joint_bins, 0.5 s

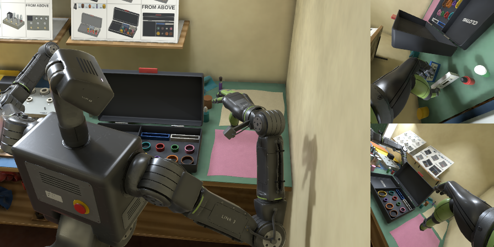R joints 21 48 22 126 98 -81 -14, 391 -245 1112, 33 43 -84, 51 67 55, 96, tips 15 -12 123, 21 106 124, 4 106 125, -13 107 122, -28 104 102. L joints 55 53 -33 64 93 -83 -82, 560 405 925, 25 5 -97, -24 97 -1, 42, tips 15 -18 125, 21 -75 126, 4 -75 126, -12 -76 122, -28 -78 109. Torso joints 401. Base. Camera -602 -618 1953, 69 35 -63, 43 -90 -4

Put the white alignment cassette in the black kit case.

128 128 128 128 128 128 128 255 128 128 128 128 128 128 128 128 128 128 128 128 128 128 128 121 118 126 116 123 137 114 101 128 126 128 128 129 128 128 129 128 128 130 128 128 130 128 128 128 128 128
